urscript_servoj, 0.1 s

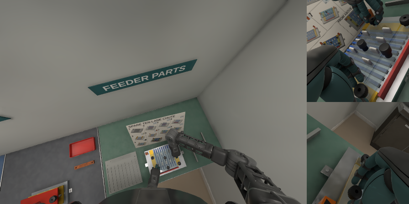R joints 15 30 -75 86 51 -90 -140, 166 -169 61, -1 0 -100, -96 -29 1, 28, tips 15 25 124, 24 68 126, 7 68 125, -10 40 66. L joints -42 10 -53 85 -81 -43 89, 16 -22 61, 1 -1 -100, -97 22 -1, 29, tips 15 -25 124, 23 -69 125, 6 -68 126, -10 -40 66. Torso joints 734. Base. Head 0 69. Camera 216 0 992, 36 0 -93, 0 -100 0
servoj([0.2552, 0.5287, -1.3126, 1.4991, 0.8922, -1.5689, -2.4352]) # right
rq_move(181) # right
set_thumb([0.015, 0.025, 0.124]) # right
set_index([0.024, 0.068, 0.126]) # right
set_middle([0.007, 0.068, 0.125]) # right
set_ring([-0.010, 0.040, 0.066]) # right
servoj([-0.7350, 0.1771, -0.9326, 1.4845, -1.4194, -0.7556, 1.5461]) # left
rq_move(179) # left
set_thumb([0.015, -0.025, 0.124]) # left
set_index([0.023, -0.069, 0.125]) # left
set_middle([0.006, -0.068, 0.126]) # left
set_ring([-0.010, -0.040, 0.066]) # left
set_torso([0.734])
set_base([0.000, 0.000, 0.0000])
set_head([0.0004, 1.2005])

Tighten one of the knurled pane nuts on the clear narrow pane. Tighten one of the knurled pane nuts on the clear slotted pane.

servoj([0.2539, 0.5336, -1.3115, 1.4996, 0.8950, -1.5619, -2.4440]) # right
rq_move(248) # right
set_thumb([0.015, 0.034, 0.124]) # right
set_index([0.023, 0.061, 0.125]) # right
set_middle([0.006, 0.061, 0.125]) # right
rq_move(225) # left
set_thumb([0.015, -0.033, 0.124]) # left
set_index([0.023, -0.061, 0.125]) # left
set_middle([0.006, -0.059, 0.125]) # left
set_base([0.000, 0.000, -0.0001])
set_head([0.0016, 1.1975])
